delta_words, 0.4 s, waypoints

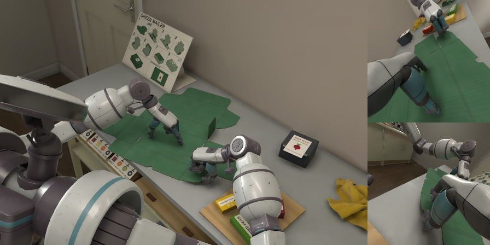R 72 1040 950, -22 97 2, -83 -20 53, 5, tips 24 26 134, 30 52 80, 8 50 80. L -53 1041 1161, 1 100 1, -95 1 30, 82, tips 21 13 151, 22 -125 154, 9 -54 93. Base. Camera 1059, 1 63 77, 100 -2 0

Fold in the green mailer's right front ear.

R left 44 up 28 away 26 tipaway 1 tipleft 1 close 3t500503499i500500500m500500500 L left 1 down 27 away 1 tipleft 1 close 16t501493501i502515503m500500500 B500499499
